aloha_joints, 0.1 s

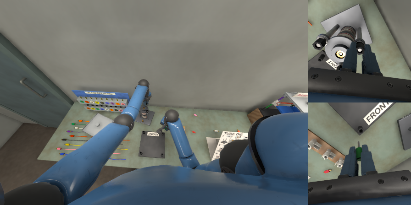R joints -11 -9 126 0 -112 58, 376 -156 175, 9 2 -100, 73 68 8, 13. L joints -25 47 44 0 -91 -127, 633 -40 173, 0 0 -100, 47 -88 0, 16. Torso joints 785. Base. Camera 103 -14 901, 58 -11 -81, -19 -98 0
[-0.432, 0.819, 0.770, 0.003, -1.587, -2.218, 0.17, -0.199, -0.152, 2.202, 0.000, -1.955, 1.017, 0.13, 0.785, 0.000, 0.000, 0.000]

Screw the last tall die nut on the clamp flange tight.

[-0.432, 0.816, 0.774, -0.005, -1.589, -2.320, 0.08, -0.201, -0.152, 2.202, -0.001, -1.956, 1.018, 0.00, 0.785, 0.000, 0.000, 0.000]
